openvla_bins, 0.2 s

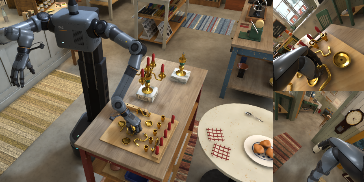R -589 -68 1317, 0 77 63, -26 61 -75, 96, tips 17 -13 122, 29 106 123, 6 107 125, -18 107 121. L -16 255 1541, 5 75 66, -91 -24 35, 11, tips 17 -33 123, 25 -60 125, 6 -61 124, -13 -41 61. Base. Camera 1205, 0 -78 -63

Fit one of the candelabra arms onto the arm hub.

128 128 128 128 128 128 255 128 128 128 128 128 128 128 128 128 128 128 128 130 112 114 129 129 129 0 128 127 127 128 128 128 128 128 128 128 128 127 128 128 128
